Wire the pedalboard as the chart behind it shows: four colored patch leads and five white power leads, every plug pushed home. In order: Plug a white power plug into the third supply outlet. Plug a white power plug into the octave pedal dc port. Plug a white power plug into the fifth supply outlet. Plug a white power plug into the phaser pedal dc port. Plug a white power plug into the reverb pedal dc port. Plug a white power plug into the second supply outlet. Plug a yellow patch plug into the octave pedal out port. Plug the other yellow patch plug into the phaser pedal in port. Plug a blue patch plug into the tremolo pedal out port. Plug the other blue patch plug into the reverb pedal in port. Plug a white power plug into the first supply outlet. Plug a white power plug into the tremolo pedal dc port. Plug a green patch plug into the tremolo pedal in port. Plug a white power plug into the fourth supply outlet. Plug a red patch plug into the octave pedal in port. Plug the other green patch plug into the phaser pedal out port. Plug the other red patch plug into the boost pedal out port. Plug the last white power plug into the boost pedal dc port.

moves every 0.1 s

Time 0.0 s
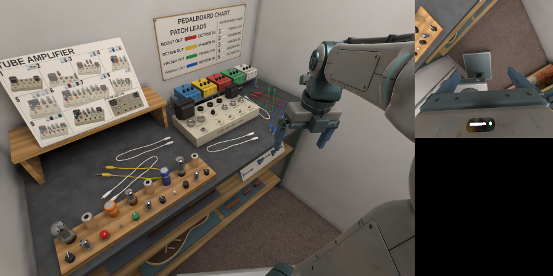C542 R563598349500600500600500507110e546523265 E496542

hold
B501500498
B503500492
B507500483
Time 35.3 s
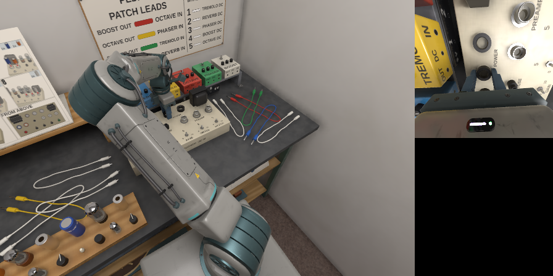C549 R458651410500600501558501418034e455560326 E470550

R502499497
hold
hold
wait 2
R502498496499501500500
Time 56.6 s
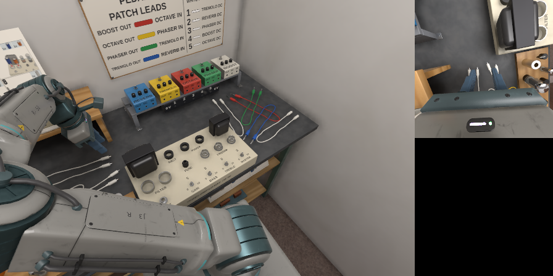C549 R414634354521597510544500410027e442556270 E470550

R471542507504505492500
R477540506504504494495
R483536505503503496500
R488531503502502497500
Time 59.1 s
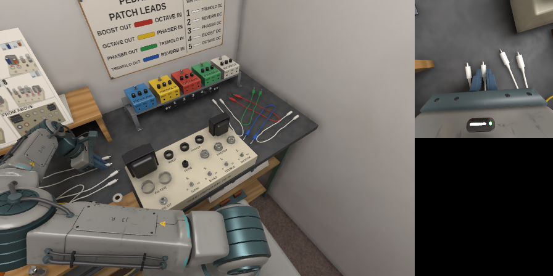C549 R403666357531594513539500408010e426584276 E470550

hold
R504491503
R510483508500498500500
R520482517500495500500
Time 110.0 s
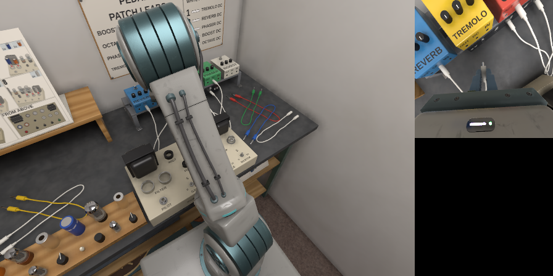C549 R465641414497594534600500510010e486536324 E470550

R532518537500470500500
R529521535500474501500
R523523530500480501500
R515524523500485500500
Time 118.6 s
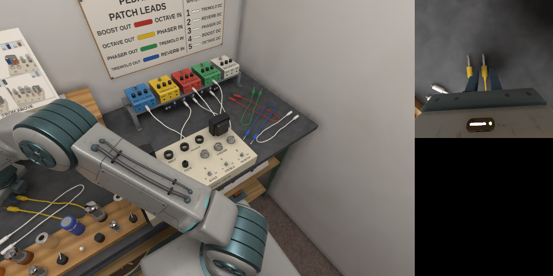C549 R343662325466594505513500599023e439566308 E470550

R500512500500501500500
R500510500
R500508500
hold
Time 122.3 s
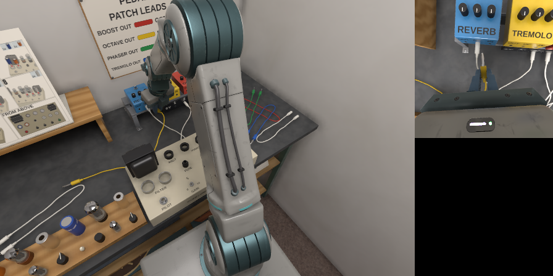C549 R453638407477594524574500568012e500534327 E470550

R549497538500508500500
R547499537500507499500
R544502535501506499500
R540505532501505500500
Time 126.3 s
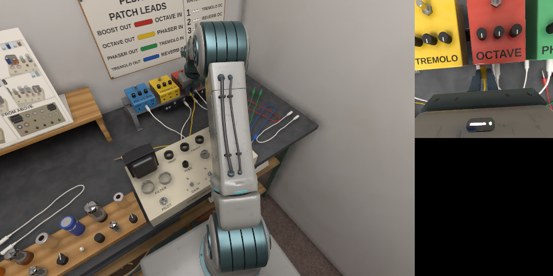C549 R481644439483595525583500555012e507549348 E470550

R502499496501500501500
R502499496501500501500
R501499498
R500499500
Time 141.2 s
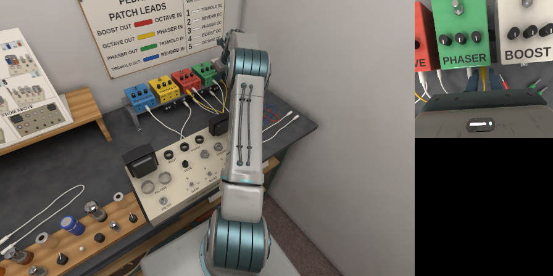C549 R517644465482594528583500555023e524569363 E470550

R499500501
R499500500
hold
R500496499
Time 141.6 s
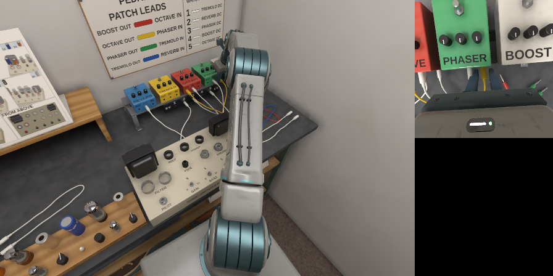C549 R517644465482594528583499556023e524569363 E470550

R502488496500499500500
R505481489500495500500
R510479479500488500500
R514482469500480500500
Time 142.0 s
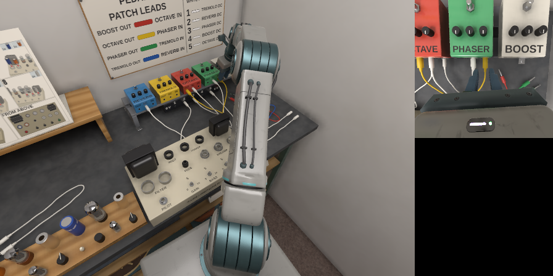C549 R520636459478594526575499566023e527563359 E470550

R516490463500473500500
R516498461500469500500
R514503462500467500500
R513506465500467500500
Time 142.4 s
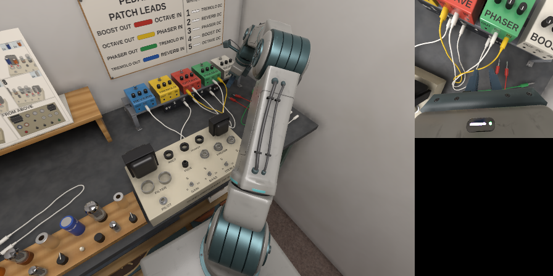C549 R526636442469594514538498593023e538555351 E470550

R512508467499467500500
R512508468499467500500
R512509469499467500500
R512510469500467500500
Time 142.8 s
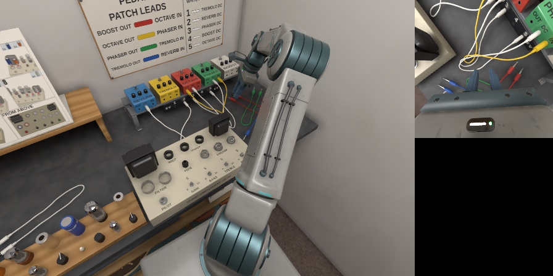C549 R532639428467594497489499599023e545555348 E470550

R512512469500467500500
R513513469500468500500
R514515469500468500500
R514516468499468500500
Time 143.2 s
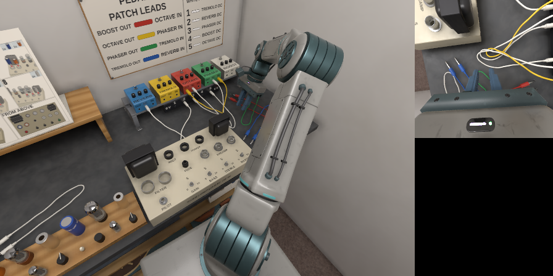C549 R538646415472594482443499582023e550555345 E470550

R514517468499470500500
R514519470500474500500
R513521473500479500500
R510522479500485500500
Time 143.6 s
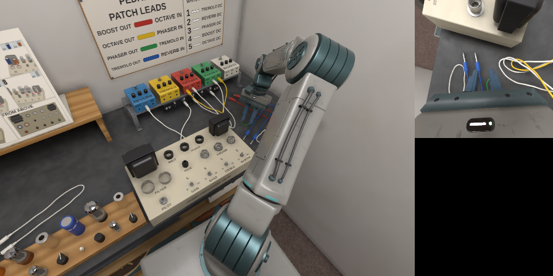C549 R543654402480594472418499557023e554555343 E470550

R505521488500491500500
R502516495500496499500
R501508499
R500502500
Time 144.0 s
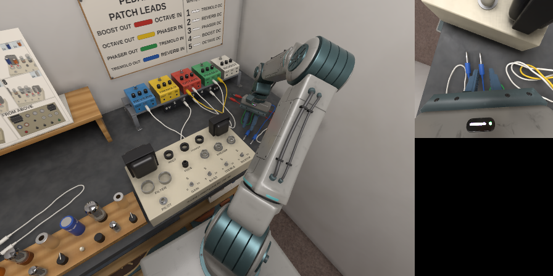C549 R544660400482594471414500552023e556556344 E470550

R500500500500500500500
hold
R500501499
R502503497500499500500
R503504495499498500500
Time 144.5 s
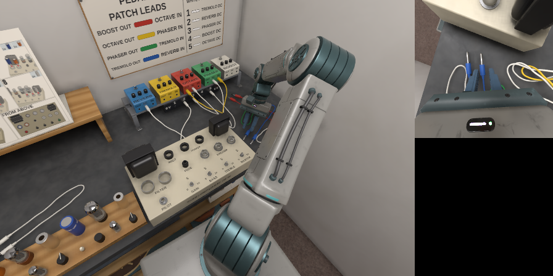C549 R545661399483594471414500551023e556556344 E470550

R502506496
R500508498
R500510500
R500511500
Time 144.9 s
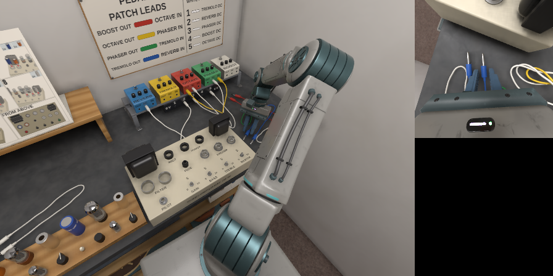C549 R545664398483594470413500550023e556558345 E470550

R500509500
R500506500
hold
hold
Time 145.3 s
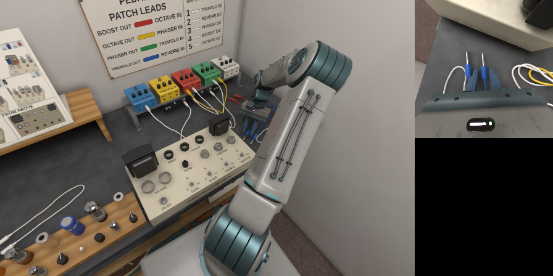C549 R545666398483594470413500550023e557559346 E470550

R500502500500500500477
hold
hold
hold
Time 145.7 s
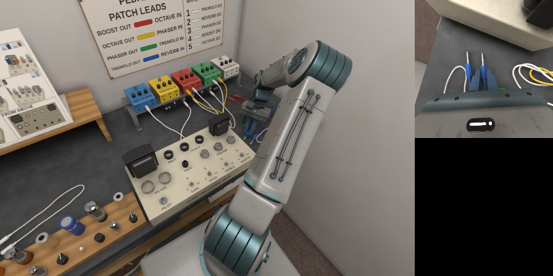C549 R545666398483594470413500550012e557559346 E470550

hold
hold
R498492500
R498481501500501500500
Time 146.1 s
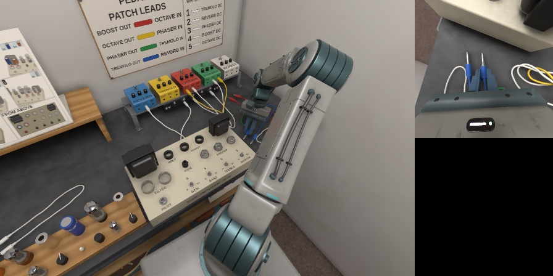C549 R545664398483594470413500550012e556559345 E470550

R496468504500507500500
R492461509500515501500
R483459520500522500500
R473460528499527500500
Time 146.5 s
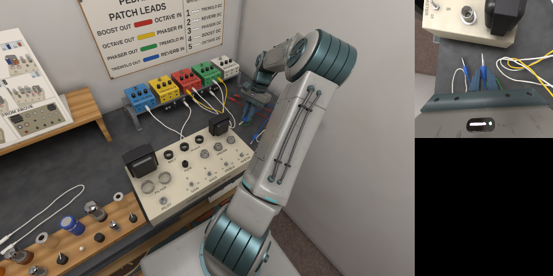C549 R539647405476594476429500571012e553552341 E470550

R467463532499530501500
R464467532500532501500
R460472527500533501500
R456477521500533500500
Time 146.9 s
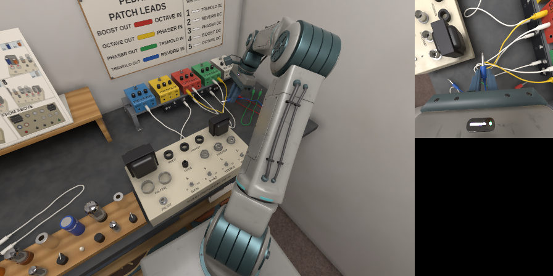C549 R523634417466594490470500596012e544548342 E470550

R454483513500533500500
R452488507500533500500
R451493501500533501500
R450497496500533501500
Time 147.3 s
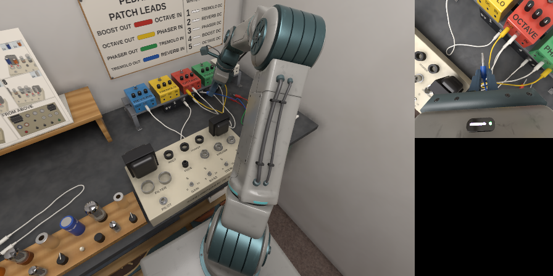C549 R502629420465593507520500598012e533541337 E470550

R451501490500534500500
R450503486500533500500
R450506482500532500500
R452509480500530500500
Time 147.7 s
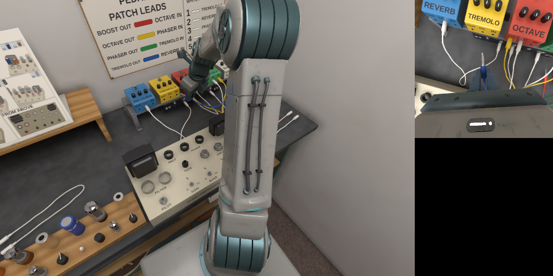C549 R480631413473593523564500577012e518533328 E470550

R456515486500526500500
R461519495500521500500
R470522506499514500500
R479520512500507500500
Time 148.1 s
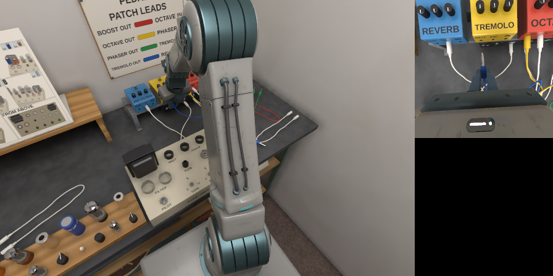C549 R465640413480594529582500557012e504534328 E470550

R488517513500503501500
R492512510
R496506506
R499502502
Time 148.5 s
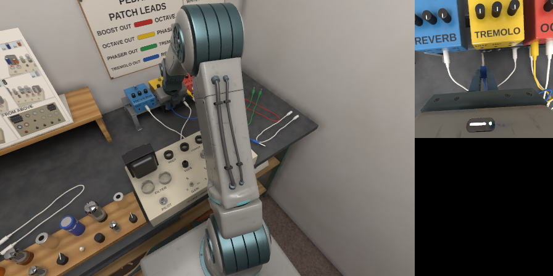C549 R461644416479593530583501556012e501538333 E470550

hold
hold
R500500500
R499500502500500499500
R498500504
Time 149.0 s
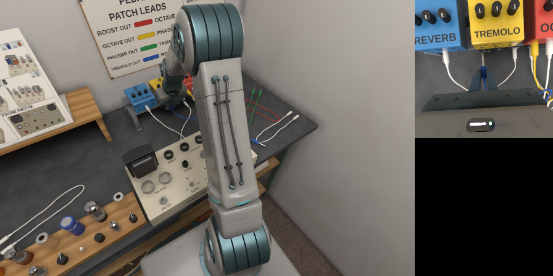C549 R461644417480593530583500556012e500538334 E470550

R496500504
R496499505500501499500
R497499505
R497500504500500500500
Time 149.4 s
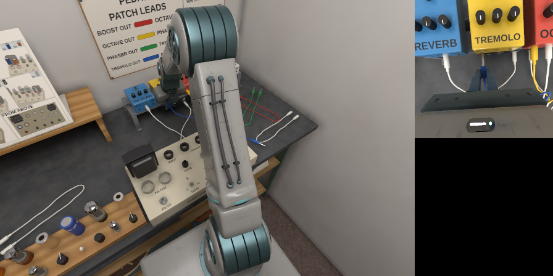C549 R460644419481594530583499555012e499539335 E470550

R497500505
R497500505
R497500505
R497500505
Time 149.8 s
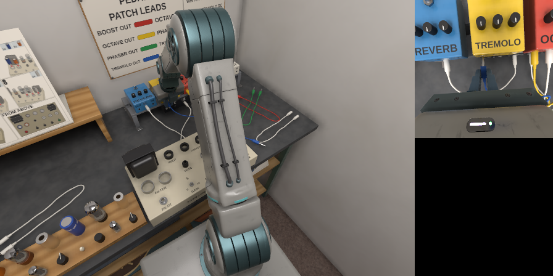C549 R459644421481594530583499555012e498540336 E470550

R497500505
R496500506
R496500507
R496500506
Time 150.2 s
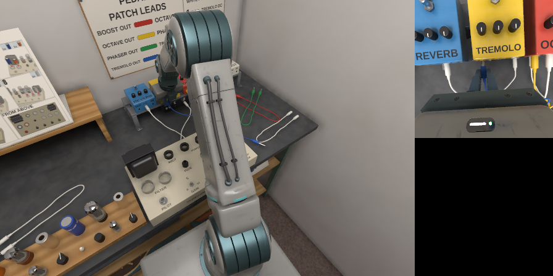C549 R457644423481594529583500555012e497542338 E470550

R496501506
R495501508
R494501509
R493501510
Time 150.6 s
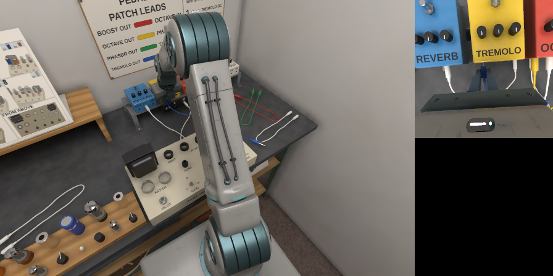C549 R456644424481594529583500555012e496543339 E470550

R494501508
R495501508
R495501507
hold
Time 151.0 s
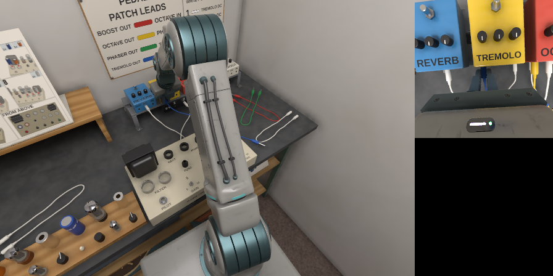C549 R455644426482594528583500555012e495544340 E470550

R496501506
R497501504
R498501502
hold
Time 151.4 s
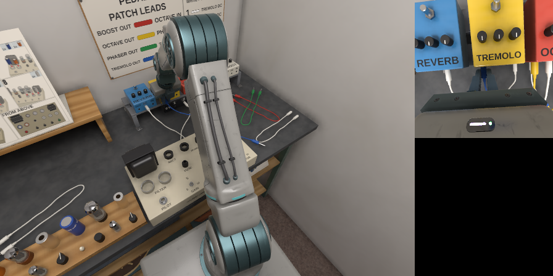C549 R455644425481594529583499555012e495543339 E470550

R498501502
hold
hold
R500500501500500500500
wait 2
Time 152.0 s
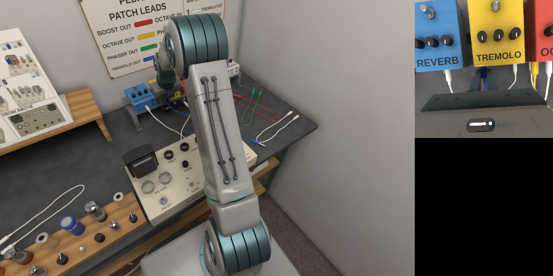C549 R456644425482594529583500555012e496543339 E470550

hold
R500500500
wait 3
R500500500500500500510
R499501501
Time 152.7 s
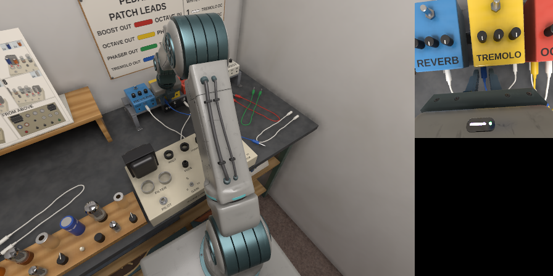C549 R456644425481594529583500555022e496543339 E470550

hold
hold
R500500500501500501500
hold
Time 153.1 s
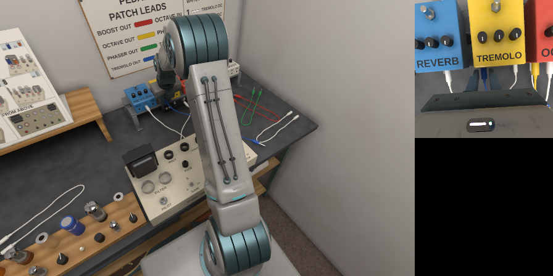C549 R455644425481594530583500555022e496543339 E470550

R501498499500500500500
R503490497
R507481493500503500500
R518475489500509500500
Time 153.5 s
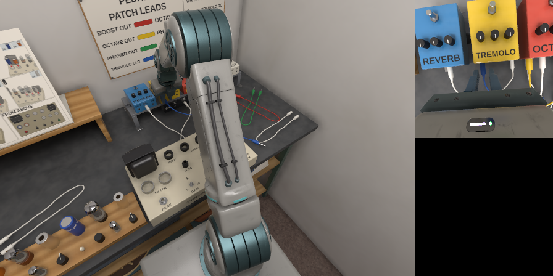C549 R458639423482594530585500552022e497541336 E470550

R529474485499515500500
R541477483499522500500
R548481481499528499500
R549485482498532499500
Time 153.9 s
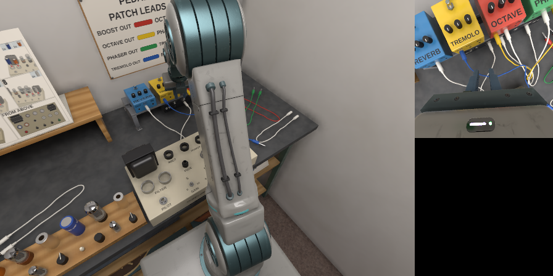C549 R476629416494594534598500519022e499532323 E470550

R547489483498534500500
R545493485498534500500
R543496485498533500500
R541498486499533500500
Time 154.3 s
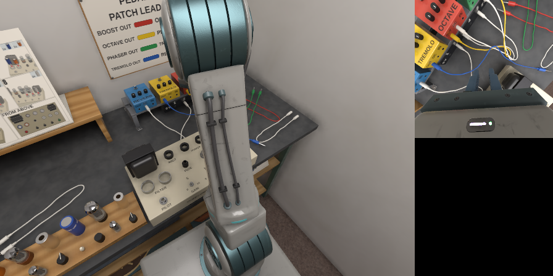C549 R495626409509595530595501469022e500528315 E470550

R540499486499533500500
R539500486498533500500
R538502485498534501500
R538504485499534501500
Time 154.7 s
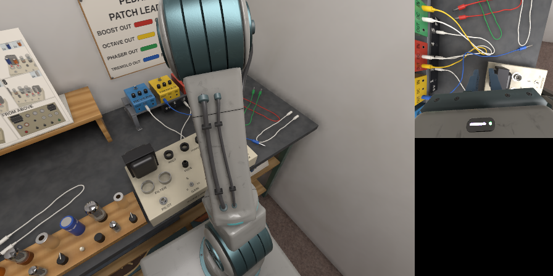C549 R512627402521596521568501426022e500528313 E470550

R538505485499533501500
R537507486499533501500
R538509486499533500500
R538512485499533500500
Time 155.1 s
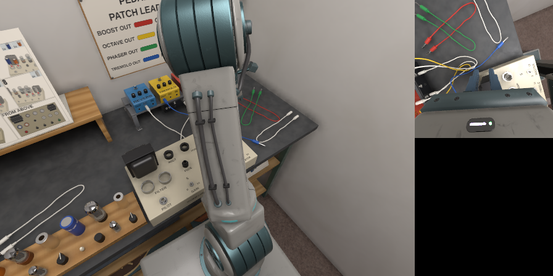C549 R529630396527596507524500403022e499529317 E470550

R538516485500533501500
R538522485500533501500
R536528486500532501500
R532535488500529501500
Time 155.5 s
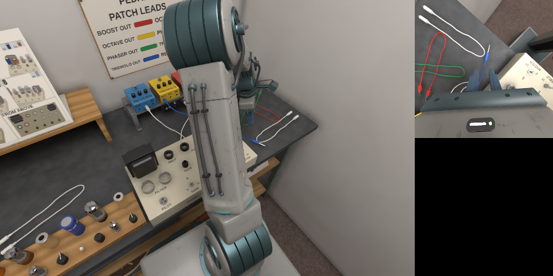C549 R545641390525597494475500403022e499534326 E470550

R526538490500525501500
R516537493500519501500
R508533496500513500500
R504527498501508500500
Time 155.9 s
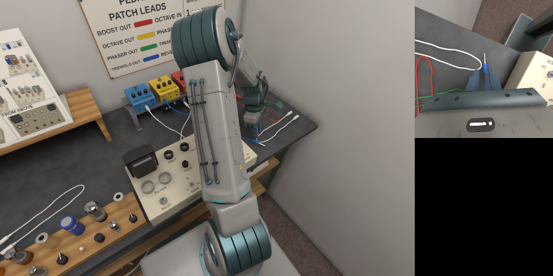C549 R551656387522597487450500413022e499542339 E470550

R501520499501504500500
R500510500
R499503500500500500500
hold
hold
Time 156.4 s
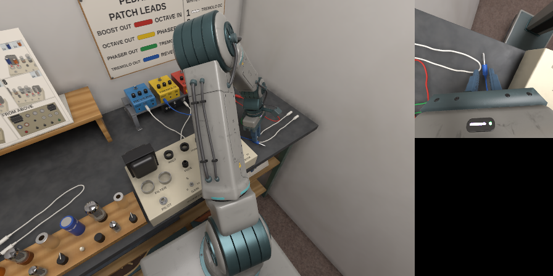C549 R551660387521597487448500414022e499545342 E470550

R517501489
R532504479500500499500
R528505481
R513506491
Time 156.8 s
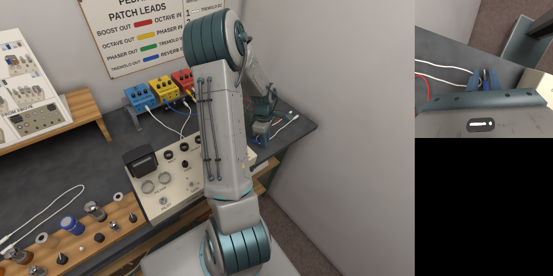C549 R560662381522597487448500414022e504544342 E470550

R504508497
R502511499
R500509500
R498506501
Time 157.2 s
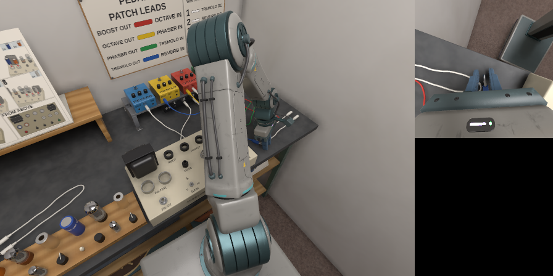C549 R562666380522597487448500414022e505546344 E470550

R494503503
R490501506
R487500507
R487500508
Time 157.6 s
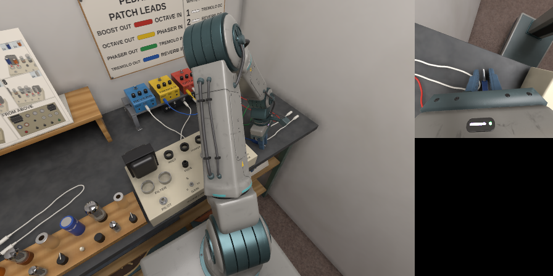C549 R558667382522597487448500414022e503547345 E470550

R488500508
R488500508e496501500
R488500507
R488500507
